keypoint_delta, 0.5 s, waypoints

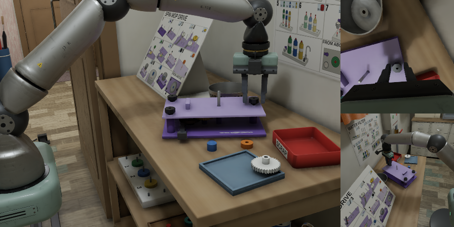R 209 332 960, 0 100 0, 97 0 -23, 36. Base. Camera 1214, -2 35 93, 100 5 0

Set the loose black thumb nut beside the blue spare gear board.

R499500500536500491466500507 B500501500
